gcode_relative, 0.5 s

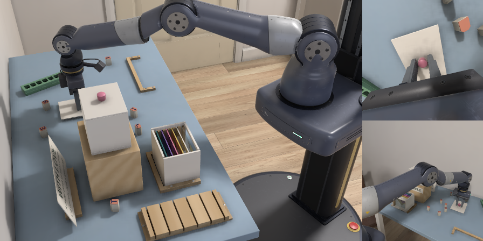R 562 -467 23, 0 0 -100, 32 95 0, 25. Camera 974 644 862, -46 -63 -62, -80 59 -1

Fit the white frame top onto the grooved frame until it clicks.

G91 G1 X0.5 Y-0.3 Z14.2 A0.0 B0.0 C0.0 S0.0
